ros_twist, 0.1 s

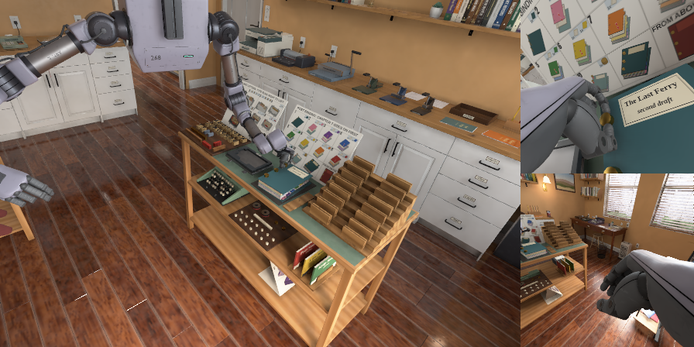R 420 -479 307, -19 49 -85, 81 57 15, 14, tips 15 32 125, 22 62 125, 5 61 126, -11 40 66, -27 37 60. L 248 477 48, 0 0 -100, 48 -88 0, 7, tips 15 -30 108, 22 -61 109, 5 -44 68, -11 -40 60, -27 -38 55. Base. Camera 1257 -332 867, -69 45 -56, 50 86 8

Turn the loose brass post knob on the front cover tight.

right_twist: {linear: {x: 0.000, y: 0.000, z: 0.000}, angular: {x: 0.00, y: 0.00, z: 0.00}}
right_gripper: {position: 0.014}
right_thumb: {thumb_x: 0.000, thumb_y: 0.000, thumb_z: 0.000}
right_index: {index_x: 0.000, index_y: 0.000, index_z: 0.000}
right_middle: {middle_x: 0.000, middle_y: 0.000, middle_z: 0.000}
right_ring: {ring_x: 0.000, ring_y: 0.000, ring_z: 0.000}
right_little: {little_x: 0.000, little_y: 0.000, little_z: 0.000}
left_twist: {linear: {x: -0.004, y: 0.004, z: 0.000}, angular: {x: 0.01, y: 0.01, z: -0.87}}
left_gripper: {position: 0.000}
left_thumb: {thumb_x: 0.000, thumb_y: 0.000, thumb_z: 0.000}
left_index: {index_x: 0.000, index_y: 0.000, index_z: 0.000}
left_middle: {middle_x: 0.000, middle_y: 0.000, middle_z: -0.009}
left_ring: {ring_x: 0.000, ring_y: -0.006, ring_z: -0.015}
left_little: {little_x: 0.000, little_y: 0.000, little_z: 0.000}
cmd_vel: {linear: {x: 0.000, y: 0.000}, angular: {z: 0.00}}
